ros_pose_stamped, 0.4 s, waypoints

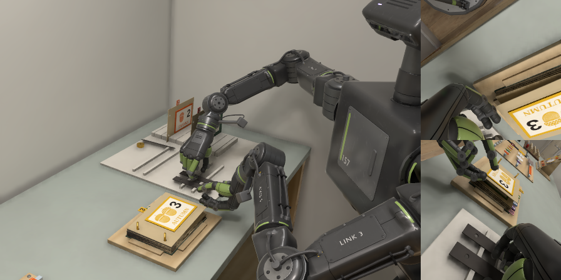R 368 -378 873, 0 0 -100, 63 78 0, 17, tips 17 24 106, 17 68 108, 6 43 74, -10 41 66, -21 39 59. L 383 -201 925, 77 -58 -27, 38 7 92, 15, tips 15 -32 125, 24 -62 126, 7 -61 125, -10 -40 63, -21 -39 57. Base. Camera 567 738 1528, -18 -89 -42, -98 17 7
right_pose: {position: {x: 0.3679, y: -0.3779, z: 0.8733}, orientation: {x: -0.334, y: -0.943, z: 0.000, w: 0.002}}
right_gripper: {position: 0.0165}
right_thumb: {thumb_x: 0.0170, thumb_y: 0.0241, thumb_z: 0.1058}
right_index: {index_x: 0.0173, index_y: 0.0679, index_z: 0.1076}
right_middle: {middle_x: 0.0061, middle_y: 0.0435, middle_z: 0.0736}
right_ring: {ring_x: -0.0101, ring_y: 0.0407, ring_z: 0.0657}
right_little: {little_x: -0.0214, little_y: 0.0390, little_z: 0.0589}
left_pose: {position: {x: 0.3826, y: -0.2007, z: 0.9249}, orientation: {x: 0.656, y: 0.455, z: 0.187, w: 0.572}}
left_gripper: {position: 0.0148}
left_thumb: {thumb_x: 0.0147, thumb_y: -0.0317, thumb_z: 0.1246}
left_index: {index_x: 0.0238, index_y: -0.0615, index_z: 0.1257}
left_middle: {middle_x: 0.0065, middle_y: -0.0615, middle_z: 0.1252}
left_ring: {ring_x: -0.0098, ring_y: -0.0399, ring_z: 0.0631}
left_little: {little_x: -0.0213, little_y: -0.0386, little_z: 0.0573}
base: {forward: 0.0000, left: 0.0000, turn_left: 0.000}

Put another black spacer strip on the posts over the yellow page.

right_pose: {position: {x: 0.3675, y: -0.3772, z: 0.8620}, orientation: {x: -0.327, y: -0.945, z: -0.001, w: 0.005}}
right_gripper: {position: 0.0180}
right_thumb: {thumb_x: 0.0170, thumb_y: 0.0245, thumb_z: 0.1064}
right_index: {index_x: 0.0171, index_y: 0.0697, index_z: 0.1082}
right_middle: {middle_x: 0.0061, middle_y: 0.0432, middle_z: 0.0743}
right_ring: {ring_x: -0.0101, ring_y: 0.0409, ring_z: 0.0662}
right_little: {little_x: -0.0207, little_y: 0.0390, little_z: 0.0597}
left_pose: {position: {x: 0.3578, y: -0.1799, z: 0.9285}, orientation: {x: 0.641, y: 0.421, z: 0.232, w: 0.598}}
left_gripper: {position: 0.0149}
left_thumb: {thumb_x: 0.0147, thumb_y: -0.0319, thumb_z: 0.1246}
left_index: {index_x: 0.0238, index_y: -0.0613, index_z: 0.1256}
left_middle: {middle_x: 0.0065, middle_y: -0.0620, middle_z: 0.1260}
left_ring: {ring_x: -0.0103, ring_y: -0.0402, ring_z: 0.0654}
left_little: {little_x: -0.0213, little_y: -0.0386, little_z: 0.0593}
base: {forward: -0.0002, left: -0.0003, turn_left: 0.000}
